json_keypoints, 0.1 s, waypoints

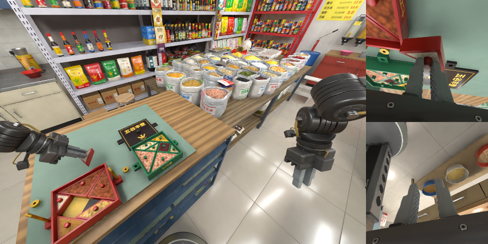R 301 -378 170, -40 -8 -91, 18 -98 0, 24. L 436 432 123, 29 -44 -85, 84 54 1, 12. Base. Camera 134 0 571, 75 0 -66, 0 -100 0
{"right": {"points": [349.0, -369.4, 279.7, 296.7, -356.6, 170.2, 304.8, -400.2, 170.2]}, "left": {"points": [400.9, 484.2, 225.4, 448.9, 440.2, 123.4, 422.4, 423.1, 123.2]}, "base": [0.0, 0.0, 0.000]}

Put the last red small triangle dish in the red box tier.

{"right": {"points": [349.3, -369.3, 280.3, 297.3, -356.3, 170.7, 305.6, -399.9, 170.5]}, "left": {"points": [387.4, 475.1, 223.8, 419.7, 419.8, 121.9, 401.0, 412.3, 122.0]}, "base": [0.1, 0.0, 0.000]}
